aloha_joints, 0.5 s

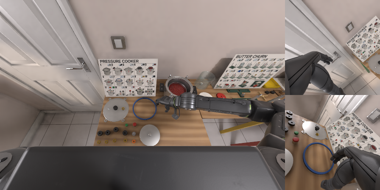R joints 59 62 -96 129 36 -41 37, 372 -122 140, -2 3 -100, 67 74 1, 55, tips 13 6 104, 20 73 106, 5 72 105, -8 34 55, -18 33 50. L joints 55 131 -30 118 124 -68 4, 304 442 543, 0 0 -100, -100 0 0, 81, tips 13 11 103, 20 -89 104, 5 -90 105, -9 -33 56, -18 -32 50. Torso joints 889. Base. Head 0 58. Camera 121 1 694, 53 0 -85, 0 -100 0
[0.956, 2.294, -0.521, 2.064, 2.158, -1.184, 0.070, 1.00, 0.013, 0.011, 0.103, 0.020, -0.089, 0.104, 0.005, -0.090, 0.105, -0.009, -0.033, 0.056, -0.018, -0.032, 0.050, 1.026, 1.075, -1.675, 2.256, 0.625, -0.715, 0.651, 0.68, 0.013, 0.006, 0.104, 0.020, 0.073, 0.106, 0.005, 0.072, 0.105, -0.008, 0.034, 0.055, -0.018, 0.033, 0.050, 0.889, 0.000, 0.000, 0.000, -0.001, 1.012]

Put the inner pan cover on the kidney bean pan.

[0.959, 2.295, -0.527, 2.068, 2.157, -1.180, 0.070, 1.00, 0.013, 0.010, 0.103, 0.020, -0.089, 0.104, 0.005, -0.090, 0.105, -0.009, -0.033, 0.056, -0.018, -0.032, 0.051, 0.678, 0.873, -1.718, 2.341, 0.068, -0.972, 0.912, 0.51, 0.013, 0.012, 0.105, 0.020, 0.067, 0.106, 0.005, 0.065, 0.105, -0.009, 0.034, 0.055, -0.018, 0.033, 0.051, 0.890, 0.000, 0.000, 0.000, -0.001, 1.012]
